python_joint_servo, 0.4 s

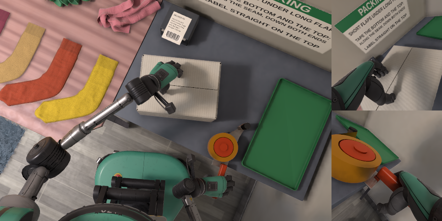R joints -38 22 -18 114 -41 -93 123, 164 -336 -21, 7 -22 -97, 1 -97 22, 59, tips 18 9 125, 21 83 125, 4 83 125, -12 83 122, -28 86 109. L joints 40 4 -54 81 25 -64 23, 493 -124 150, -4 -11 -99, -83 55 -3, 60, tips 14 -9 124, 21 -84 126, 4 -85 126, -12 -85 122, -27 -84 111. Torso joints 386. Base. Camera 269 -131 1199, 12 2 -99, 8 -100 -1
right.servo_j([-0.663, 0.384, -0.316, 1.994, -0.709, -1.621, 2.153])
right.gripper.move(0.059)
right.move_thumb(0.018, 0.009, 0.125)
right.move_index(0.021, 0.083, 0.125)
right.move_middle(0.004, 0.083, 0.125)
right.move_ring(-0.012, 0.083, 0.122)
right.move_little(-0.028, 0.086, 0.109)
left.servo_j([0.698, 0.068, -0.934, 1.415, 0.440, -1.111, 0.397])
left.gripper.move(0.060)
left.move_thumb(0.014, -0.009, 0.124)
left.move_index(0.021, -0.084, 0.126)
left.move_middle(0.004, -0.085, 0.126)
left.move_ring(-0.012, -0.085, 0.122)
left.move_little(-0.027, -0.084, 0.111)
torso.move(0.386)
base.move(0.000, 0.000, 0.000)

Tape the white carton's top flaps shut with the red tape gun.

right.servo_j([-0.661, 0.384, -0.315, 1.994, -0.708, -1.623, 2.151])
right.gripper.move(0.039)
right.move_thumb(0.037, 0.011, 0.124)
right.move_index(0.025, 0.064, 0.124)
right.move_middle(0.004, 0.065, 0.123)
right.move_ring(-0.013, 0.065, 0.121)
right.move_little(-0.030, 0.065, 0.111)
left.servo_j([0.691, 0.068, -0.937, 1.404, 0.439, -1.104, 0.399])
left.gripper.move(0.058)
left.move_thumb(0.018, -0.010, 0.124)
left.move_index(0.021, -0.085, 0.126)
left.move_middle(0.003, -0.084, 0.126)
left.move_little(-0.027, -0.087, 0.109)
